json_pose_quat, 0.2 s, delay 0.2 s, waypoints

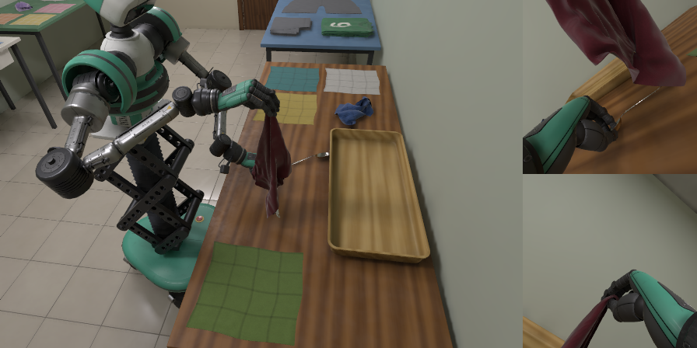R 542 -267 1211, 82 7 -57, 57 5 82, 0, tips 15 55 118, 25 53 125, 4 55 125, -12 49 122, -27 51 109. L 503 -138 826, 29 3 -96, -95 -10 -29, 0, tips 16 -40 124, 21 -55 126, 4 -52 125, -13 -53 122, -27 -50 109. Base. Camera 652 -1044 1680, -14 74 -66, 99 16 -3
{"right": {"position": [0.542, -0.267, 1.211], "rotation": [0.311, 0.599, 0.654, 0.342], "gripper": 0.000, "thumb": [0.015, 0.055, 0.118], "index": [0.025, 0.053, 0.125], "middle": [0.004, 0.055, 0.125], "ring": [-0.012, 0.049, 0.122], "little": [-0.027, 0.051, 0.109]}, "left": {"position": [0.503, -0.138, 0.826], "rotation": [0.108, -0.735, 0.663, -0.098], "gripper": 0.000, "thumb": [0.016, -0.040, 0.124], "index": [0.021, -0.055, 0.126], "middle": [0.004, -0.052, 0.125], "ring": [-0.013, -0.053, 0.122], "little": [-0.027, -0.050, 0.109]}, "base": [0.000, 0.000, 0.000]}

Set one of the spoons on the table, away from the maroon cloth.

{"right": {"position": [0.542, -0.265, 1.211], "thumb": [0.020, 0.074, 0.105], "index": [0.019, 0.034, 0.116], "middle": [0.005, 0.045, 0.120], "ring": [-0.012, 0.050, 0.122], "little": [-0.027, 0.052, 0.109]}, "left": {"position": [0.496, -0.064, 0.825], "rotation": [0.098, -0.747, 0.652, -0.083], "thumb": [0.015, -0.053, 0.120], "index": [0.021, -0.047, 0.123], "middle": [0.004, -0.049, 0.124], "ring": [-0.012, -0.050, 0.121], "little": [-0.027, -0.051, 0.109]}}
